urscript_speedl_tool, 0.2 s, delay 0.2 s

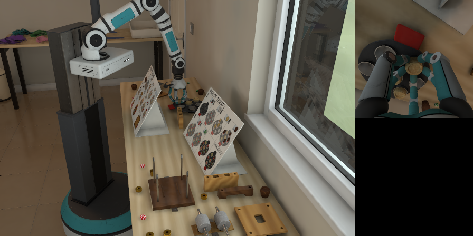R 2 879 1965, 0 100 0, 29 0 96, 38, tips 0 -27 146, 26 -9 147, 16 22 147, -16 21 146, -25 -8 147. Base. Camera 1773, 0 46 89, 100 0 0

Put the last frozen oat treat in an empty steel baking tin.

speedl(in_tool([0.000, -0.002, 0.002, 0.00, 0.00, 0.00]), a=5)
rq_move(184)
set_thumb([0.000, -0.012, 0.000])
set_index([0.018, -0.007, 0.001])
set_middle([0.005, 0.004, 0.000])
set_ring([-0.007, 0.013, 0.001])
set_little([-0.020, -0.007, 0.002])
set_base([0.000, 0.000, 0.00])
